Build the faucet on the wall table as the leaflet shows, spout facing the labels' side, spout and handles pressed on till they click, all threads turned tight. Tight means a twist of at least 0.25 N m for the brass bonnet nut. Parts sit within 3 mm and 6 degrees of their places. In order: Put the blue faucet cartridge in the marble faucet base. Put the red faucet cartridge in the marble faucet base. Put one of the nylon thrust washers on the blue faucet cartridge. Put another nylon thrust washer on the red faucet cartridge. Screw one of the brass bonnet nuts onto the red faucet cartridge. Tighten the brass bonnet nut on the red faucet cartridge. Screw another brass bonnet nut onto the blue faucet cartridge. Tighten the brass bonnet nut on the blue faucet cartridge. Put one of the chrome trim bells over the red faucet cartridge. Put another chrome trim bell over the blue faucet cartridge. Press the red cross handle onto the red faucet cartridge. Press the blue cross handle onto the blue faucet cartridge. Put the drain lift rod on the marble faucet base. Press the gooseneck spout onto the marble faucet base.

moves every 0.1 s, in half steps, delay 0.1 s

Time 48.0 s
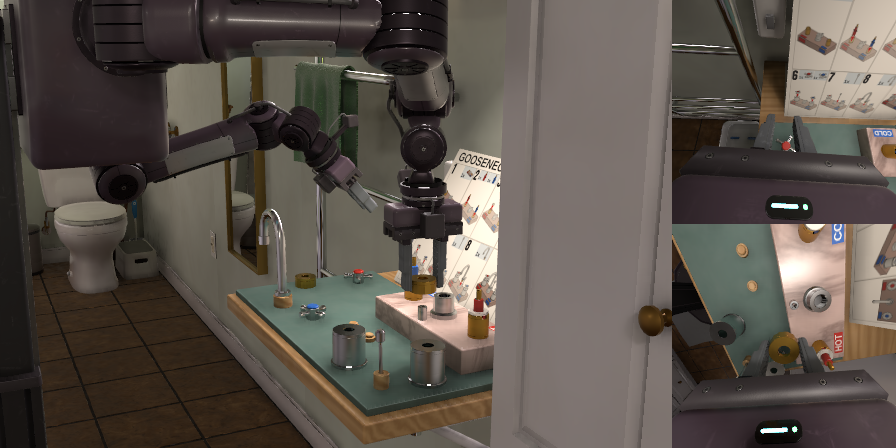C514 R540597559500600501588500547041e519497493 L519590662562575524536501407025e401567634

R579472473498428498500
R546496483500454500500
R520516492500480500500
R503516496
R498504498500498498500
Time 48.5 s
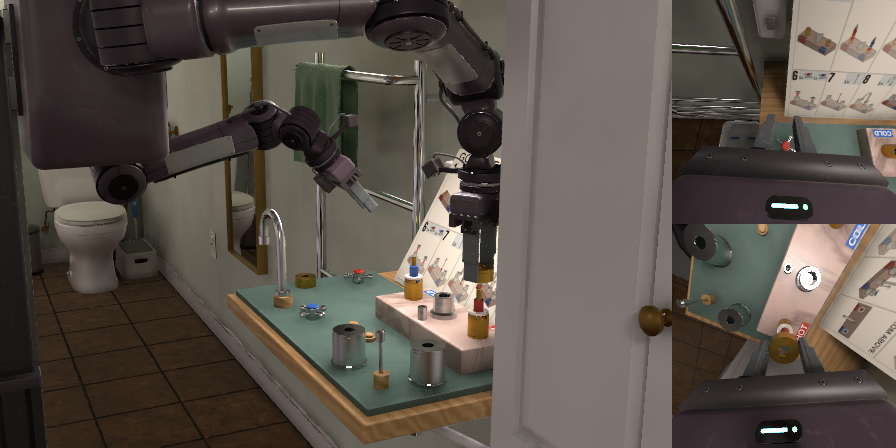C514 R555594554500600500559500581041e519494495 L519590662562575524536501407025e401566634

hold
hold
hold
hold
R496500499500490500500
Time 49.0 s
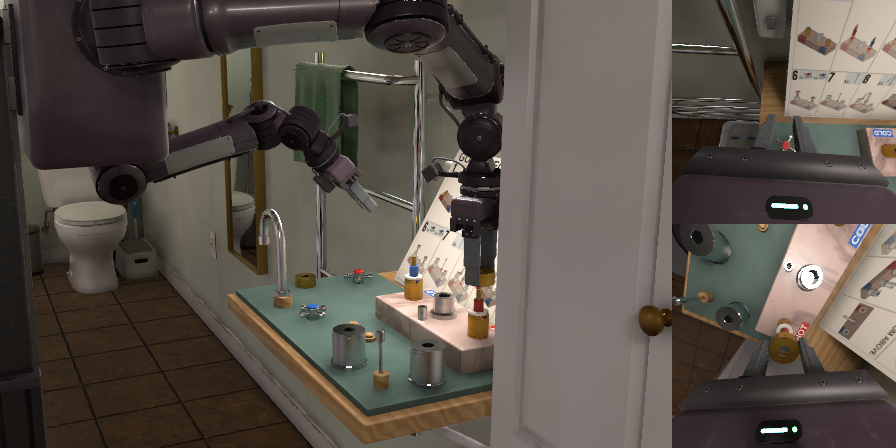C514 R555595554501600500558499582041e519495495 L519590662562575524536501407025e401566634

R496502499500476500500
R496502501500464500500e498480528
R495504503500456500500e493446544
R498506502500462500500e489442553
R498510498498476500500e491468545
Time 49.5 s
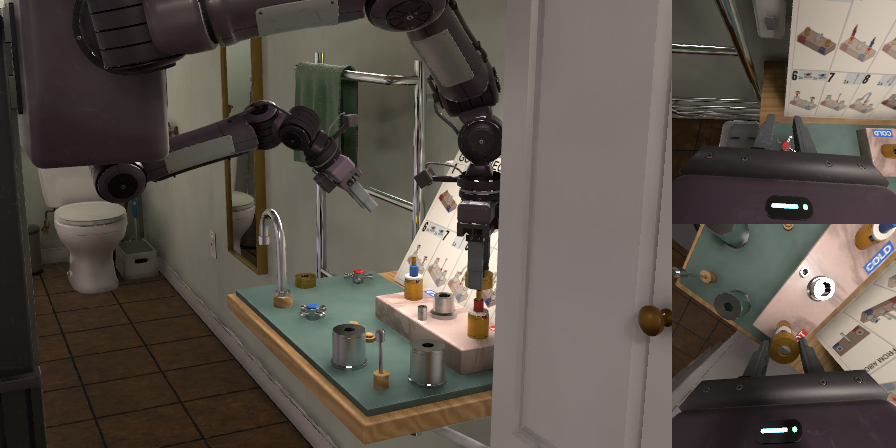C514 R554596555500600500531500595041e519488500 L519590662562575524536501407025e400566634

R496518497500488500500e496494528
R497526495
R499526496
R498524498
R498514500
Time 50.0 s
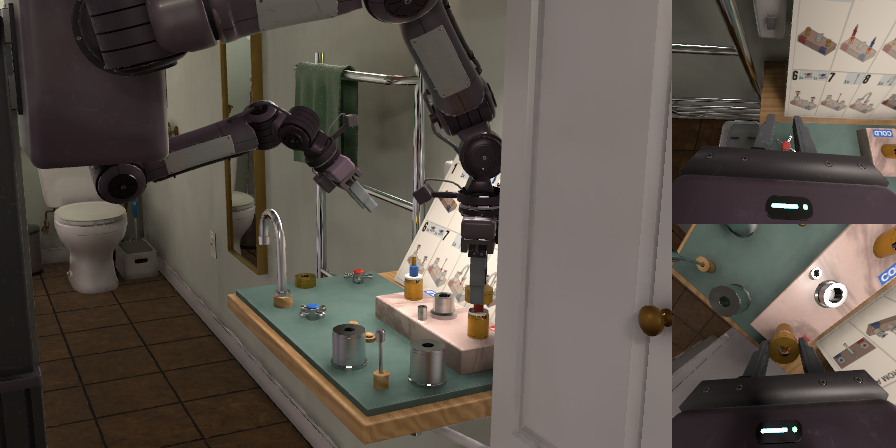C514 R554603555500600500524500597041e518486505 L519590662562575524536501407025e400566634

hold
hold
R496498497
hold
R499502496
R499506496
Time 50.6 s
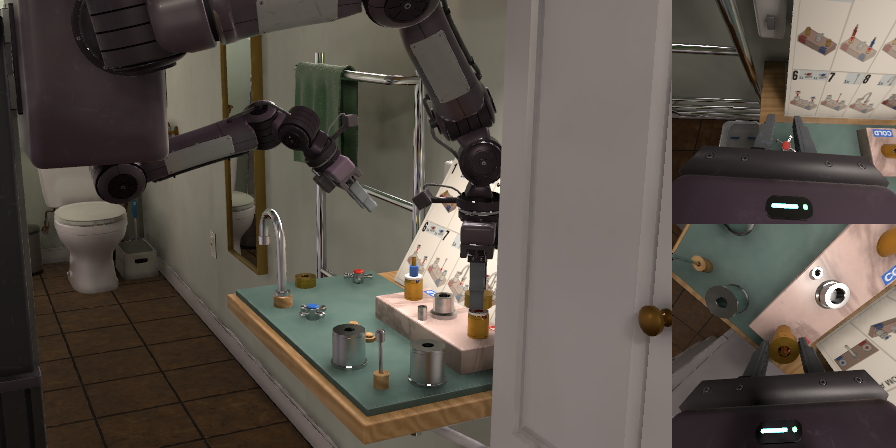C514 R554604555500600500524500597041e518487506 L519590662562575524536500407025e400566634

R498508498
R498506500
R496506497
R498506498
R498508498
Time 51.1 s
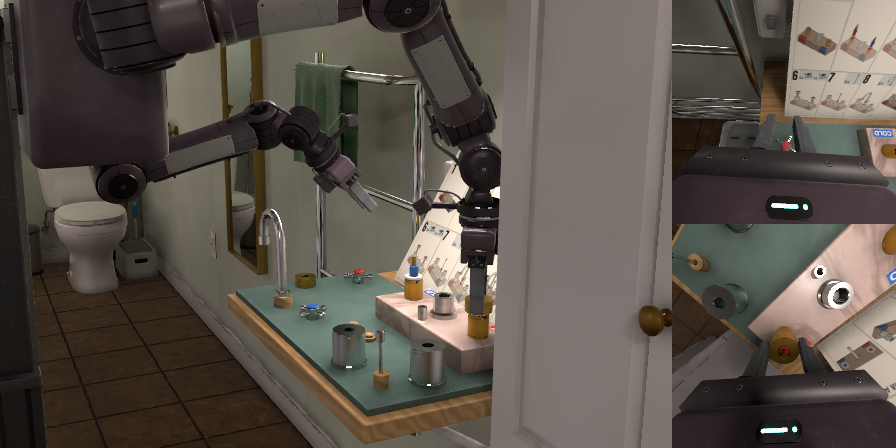C514 R554606555500600500524500597041e518489506 L519590662562575524536500407025e400566634

R498508500
R498506500
R498506498
R496504497
hold
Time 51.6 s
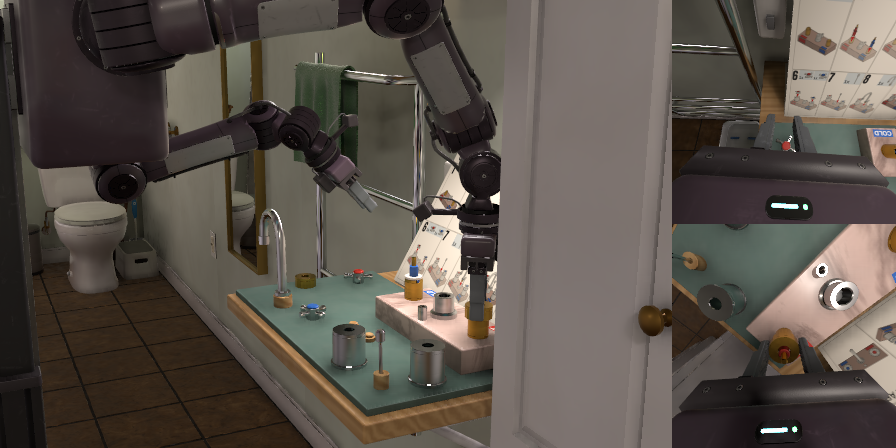C514 R555608555500600500524500597041e518490507 L519590662562575524536500407025e400566634

hold
R496502497500536500500
R496502497500574500500
R496502497500594500500e506536483
R496502497500604500500
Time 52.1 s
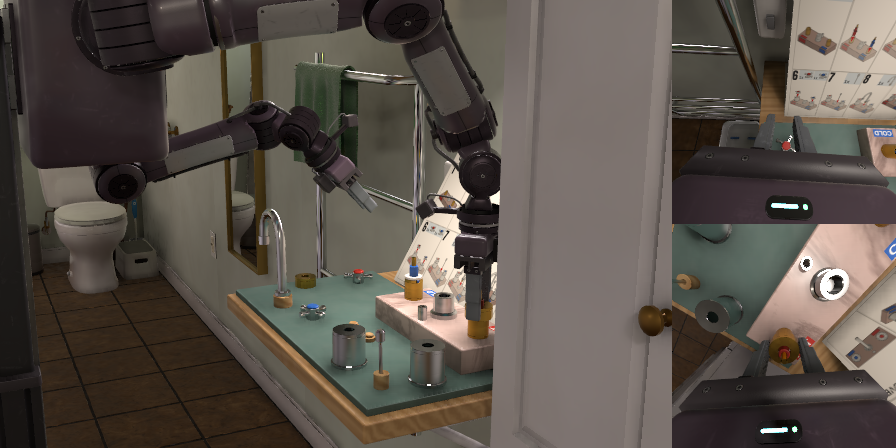C514 R555608555500600500549500587041e519492506 L519590662562575524536500407025e400566634

R496502497500608500500
R496502497500608500500
R495502495500608500500
R495502495500610500500
R495502495500610500500
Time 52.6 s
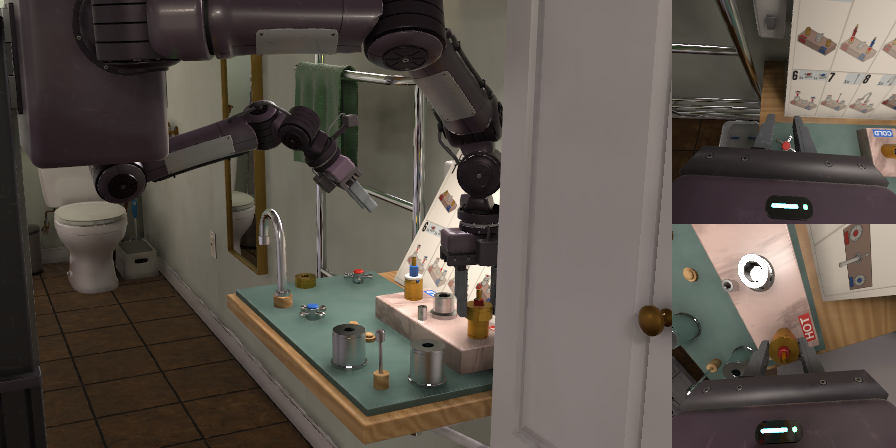C514 R555608555500600500600500505041e519501501 L519590662562575524536500407025e400566634

R495502497500608500500
R493502496500608500500
R493502496500610500500
R493502496500610500500
R493502496500608500500e498520502
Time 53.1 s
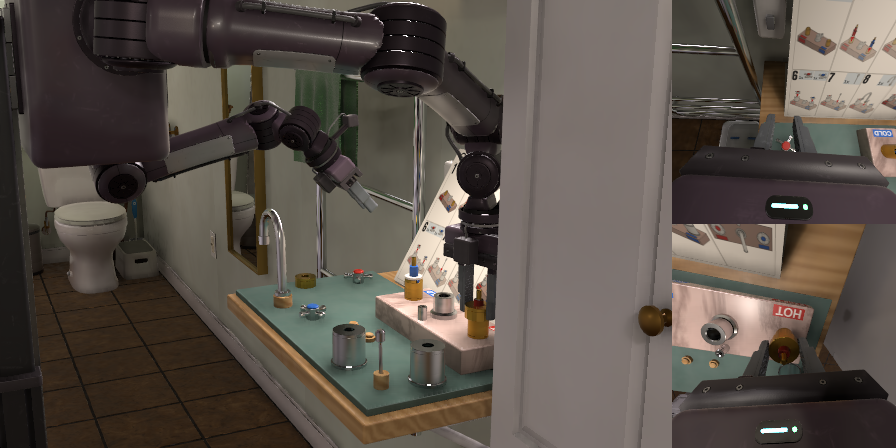C514 R555609555500600500555500416041e519508498 L519590662562575524536501407025e400566634

R493502496500608500500
R492502498500610500500
R492502498500610500500
R492502498500608500500
R492502498502608500500
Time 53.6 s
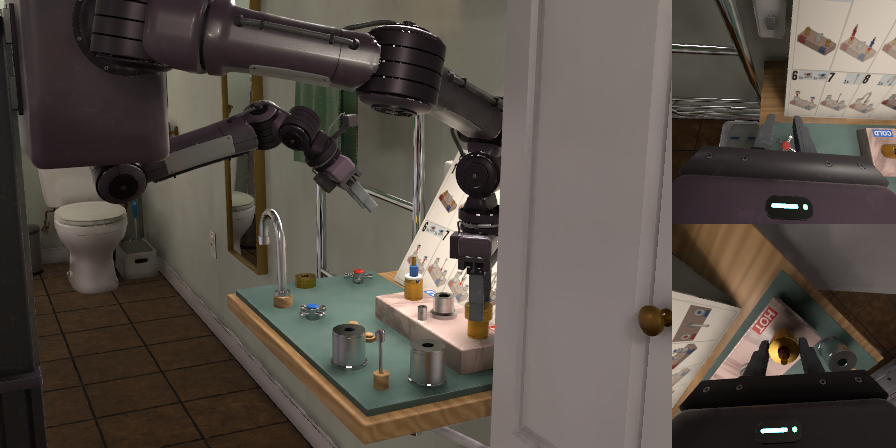C514 R555609554500600500455500411041e518514496 L519590662562575524536501407025e400566634

R492502500502610500500
R492502500500608500500
R494502501502608500500e497514505
R494502501502608500500e499504506
R494502501500608500500e500502510
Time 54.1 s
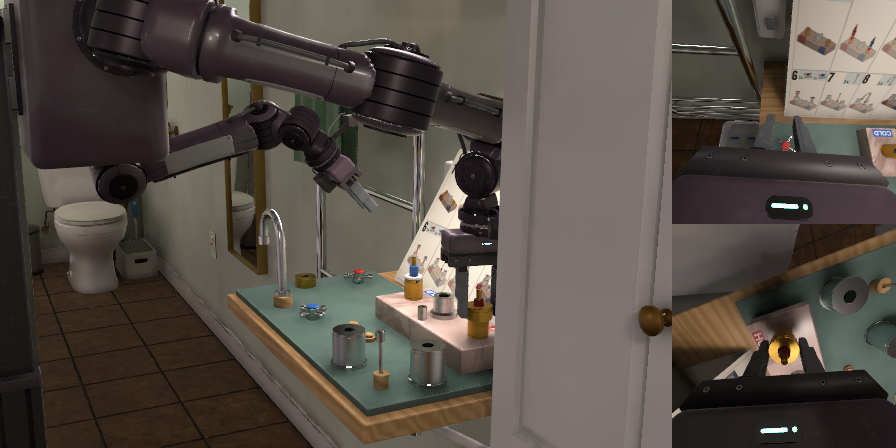C514 R555609554500600500400500493041e517519495 L519590662562575524536501407025e400566634

R494502501500608500500e500502508
R496500501500610500500e500500508
R496500501500610500500
R496500499500608498500e500502508
R496500499500608500500
